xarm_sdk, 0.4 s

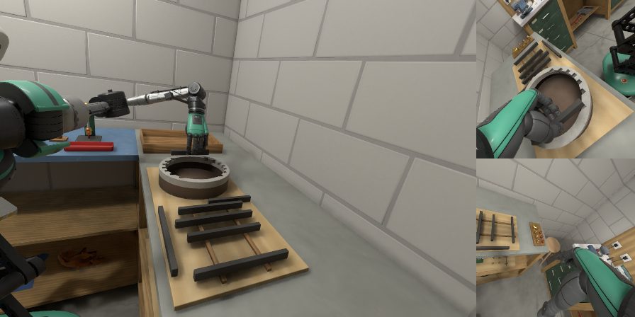R 422 -87 1193, 0 0 -100, 100 0 0, 96, tips 15 -12 123, 21 106 124, 4 106 125, -13 107 122, -28 104 102. L 368 530 958, -14 14 -98, -57 80 20, 8, tips 15 -36 124, 21 -59 125, 4 -58 125, -12 -55 121, -28 -56 109. Camera 749 -211 1239, -23 91 -33, 94 30 15
right.set_servo_cartesian([422.2, -86.5, 1192.9, -179.9, -0.1, 89.9])
right.set_gripper_position(850)
right.move_thumb(14.9, -12.0, 123.1)
right.move_index(21.1, 105.6, 124.2)
right.move_middle(3.9, 106.3, 125.3)
right.move_ring(-12.5, 106.7, 121.6)
right.move_little(-28.1, 104.3, 102.2)
left.set_servo_cartesian([368.2, 530.0, 957.7, 168.6, -1.6, -144.0])
left.set_gripper_position(67)
left.move_thumb(15.2, -35.8, 124.0)
left.move_index(21.3, -59.0, 125.4)
left.move_middle(3.7, -57.8, 124.7)
left.move_ring(-12.2, -55.5, 121.4)
left.move_little(-27.7, -56.0, 109.2)

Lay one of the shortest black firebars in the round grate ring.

right.set_servo_cartesian([421.9, -87.0, 1193.0, -179.9, -0.1, 89.8])
left.set_servo_cartesian([366.1, 530.8, 943.3, 167.2, -0.5, -143.5])
left.set_gripper_position(0)
left.move_thumb(14.5, -47.9, 120.0)
left.move_index(20.5, -50.8, 123.2)
left.move_middle(3.8, -56.2, 123.4)
left.move_ring(-12.2, -53.4, 120.4)
left.move_little(-27.7, -56.6, 109.2)
